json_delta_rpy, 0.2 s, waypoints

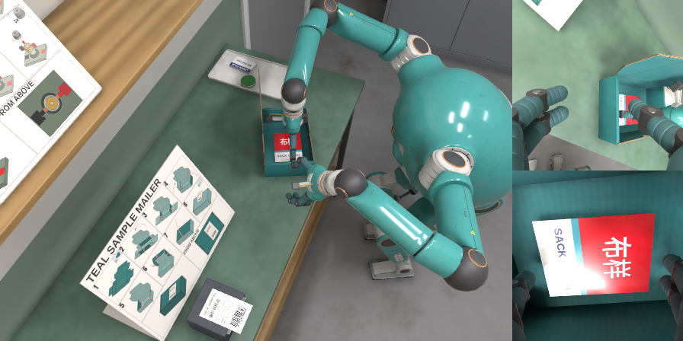R 495 -5 36, 0 1 -100, 0 -100 -1, 126, tips 0 -73 145, 12 73 146, -12 72 146. L 507 238 173, 51 -50 -70, 0 -81 58, 61, tips 0 40 146, 12 -38 146, -12 -37 146. Base. Camera 575 908 1199, 3 -57 -82, -100 1 -4

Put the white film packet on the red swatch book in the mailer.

{"right": {"position": {"x": -2.4, "y": -2.1, "z": 44.0}, "thumb": {"thumb_x": 0.0, "thumb_y": -0.7, "thumb_z": 0.0}, "index": {"index_x": 0.0, "index_y": -1.0, "index_z": 0.0}, "middle": {"middle_x": 0.0, "middle_y": -0.6, "middle_z": 0.1}}, "left": {"position": {"x": -0.1, "y": 0.1, "z": 0.1}, "thumb": {"thumb_x": 0.0, "thumb_y": -0.3, "thumb_z": 0.0}, "index": {"index_x": 0.0, "index_y": -0.1, "index_z": -0.1}, "middle": {"middle_x": 0.0, "middle_y": -0.7, "middle_z": -0.3}}}
